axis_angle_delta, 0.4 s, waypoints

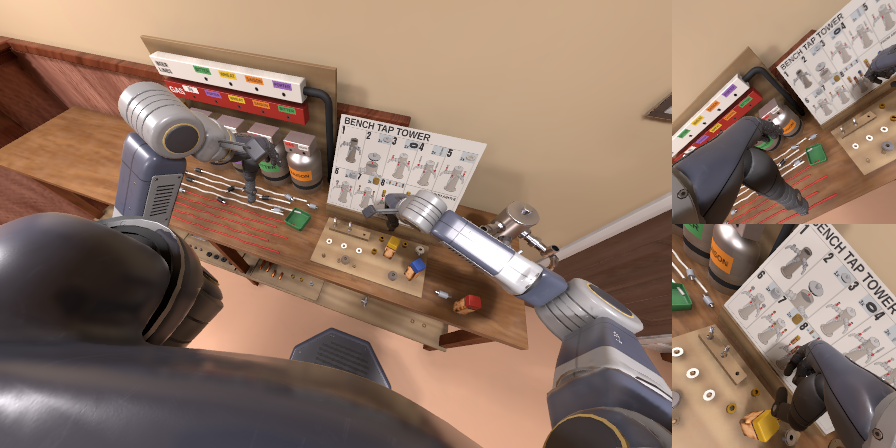R 502 -1 935, 0 0 -100, 94 34 0, 9, tips 18 30 106, 17 64 108, 7 43 74, -10 40 66, -22 39 59. L 382 296 1130, 0 0 -100, -100 0 0, 96, tips 15 12 123, 21 -106 124, 4 -106 125, -13 -107 122, -28 -104 102. Base. Camera 99 24 1506, 50 18 -85, 33 -94 0

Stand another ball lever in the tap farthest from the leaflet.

right position: 0.7 11.4 -6.0; rotation: 0.01 -0.06 -1.00 4.8; gripper: 0.9; thumb: 0.0 0.0 0.0; index: 0.0 0.0 0.0; middle: 0.0 0.0 0.0; ring: 0.0 0.0 0.0; little: 0.0 0.0 0.0
left position: 0.0 0.0 0.0
base: 0.0 0.0 0.0
